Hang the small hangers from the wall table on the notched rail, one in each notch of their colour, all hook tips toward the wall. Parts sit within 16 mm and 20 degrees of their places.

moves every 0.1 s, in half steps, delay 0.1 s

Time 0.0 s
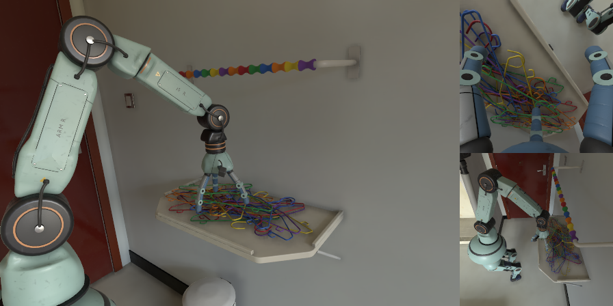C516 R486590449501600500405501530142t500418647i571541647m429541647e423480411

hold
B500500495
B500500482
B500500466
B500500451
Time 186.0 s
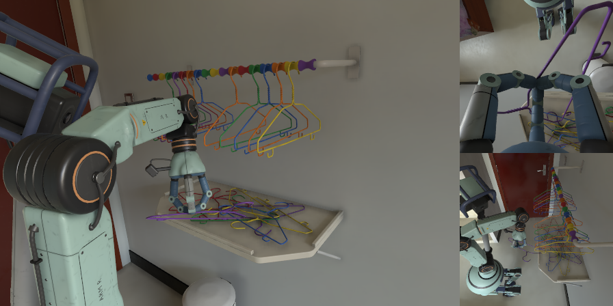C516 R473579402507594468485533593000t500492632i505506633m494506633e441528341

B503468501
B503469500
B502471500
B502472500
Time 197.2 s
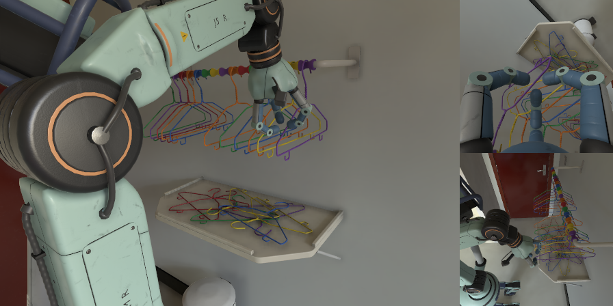C516 R525531396524591534413505548021t500481633i516509633m483509632e460510314

R490568452477478503500
R496556469481482504500
R500538484488488502500
R503520494494494501500
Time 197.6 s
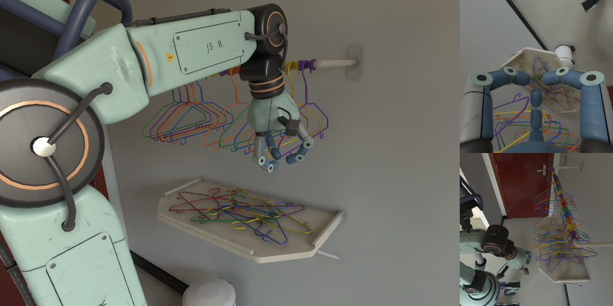C516 R522546385517596523405510531021t500481633i516509633m483509632e454511311

hold
R500500500
hold
hold
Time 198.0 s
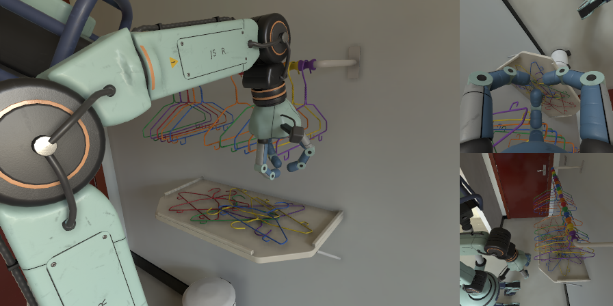C516 R522548384516597520405510528021t500481633i516509633m483509632e454511311

hold
R502508502e502506502
R502522502e501522504
R502538502e501540506
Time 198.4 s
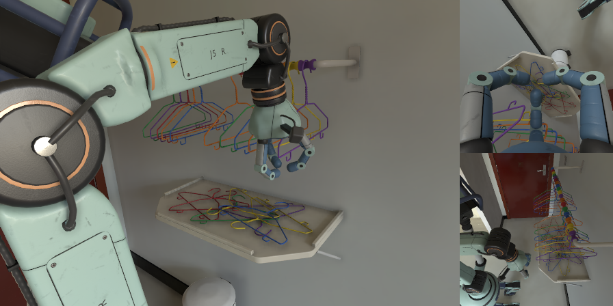C516 R522549384516596520405510528021t500481633i516509633m483509632e454511311

R500548500e499548506
R500552500e497548504
R500544500e497544504
R498538500e497542504
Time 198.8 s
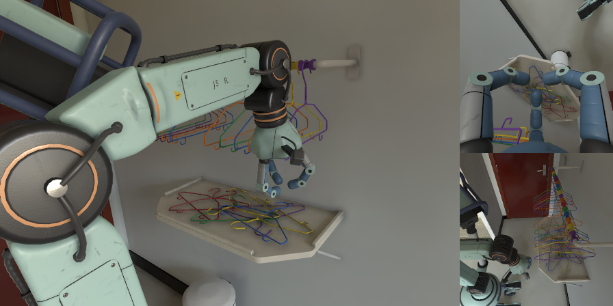C516 R523559385516597520405510528021t500481633i516509633m483509632e454521312

R498530498e497540504
R498518498e497532504
R498506498
hold
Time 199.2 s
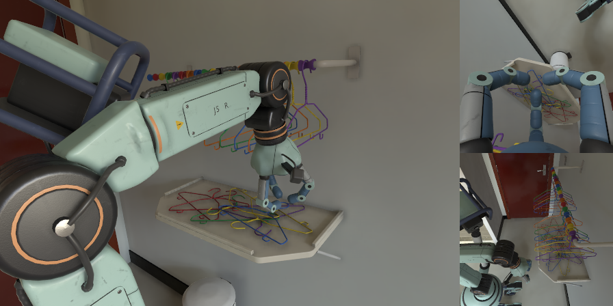C516 R522566384516596520405510528021t500481633i516509633m483509632e453529313

hold
hold
hold
hold
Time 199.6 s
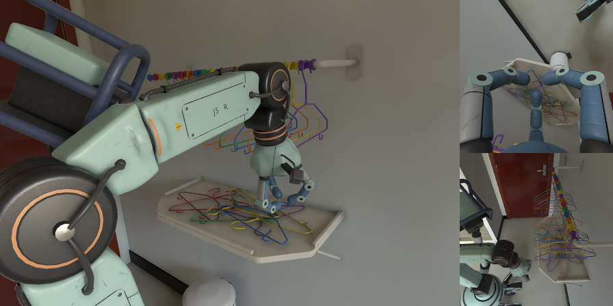C516 R522566384516596520405510528021t500481633i516509633m483509632e453530313

hold
R505516505496498503500
R513536508491494507500
R524556515488490513500
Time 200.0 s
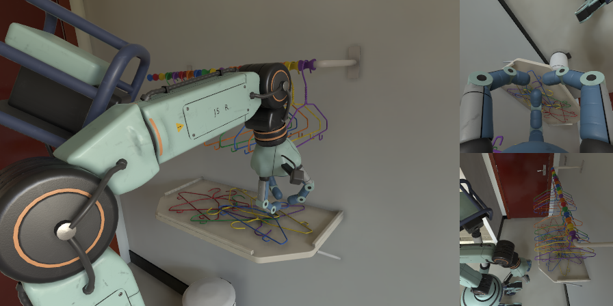C516 R523567384515597519404510528021t500481633i516509633m483509632e454529313

R533568523485490518500
R543576542486488526500
R546576561489484535500
R544566579495484538500
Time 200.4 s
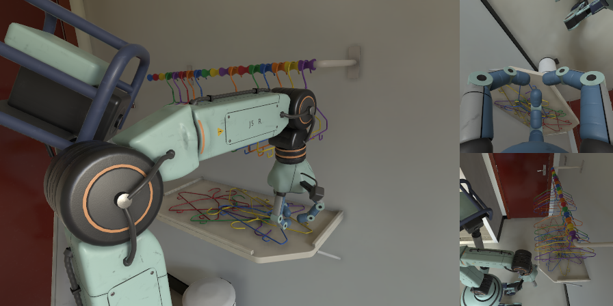C516 R529581390500599510402498519021t500481633i516509633m483509632e465528326

R538554594501484536500
R529546601505486535500
R524542606507488535500
R522540608509490536500
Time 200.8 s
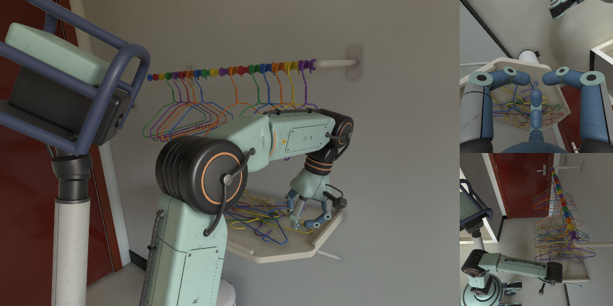C516 R537594409471596507405471507021t500481633i516509633m483509632e490534348

R520542608509490536500
R514544605508490531500
R507544602508490529500
R496542592507492523500
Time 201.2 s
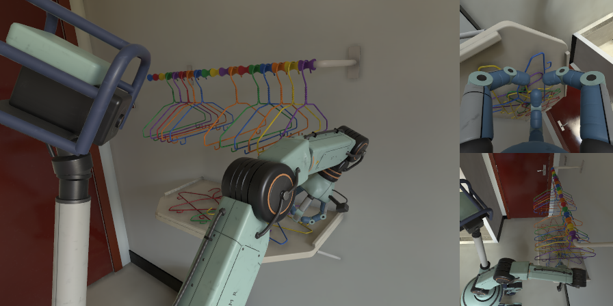C516 R540602432448585508415448498021t500481633i516509633m483509632e510552368

R488536577504494515500
R480524556503494508500
R481518540501494504500
R489506521
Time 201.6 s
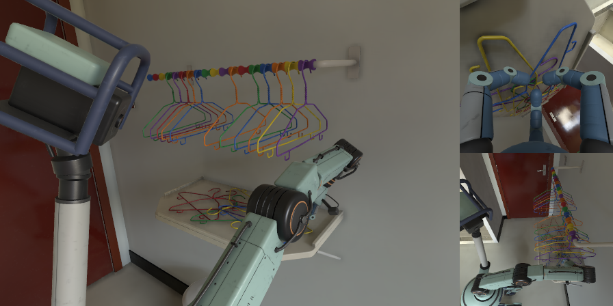C516 R538610449437577506423437491021t500481633i516509633m483509632e519570382

R497500506502500500500
hold
hold
R493502505
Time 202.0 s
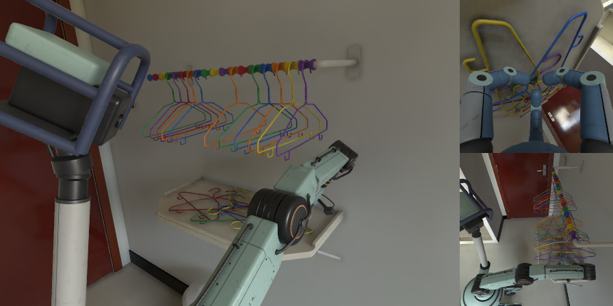C516 R536611452436577506423437490021t500481633i516509633m483509632e519573384

R485506510
R478512513499496496500
R474518515495494491500
R476522513493492489500
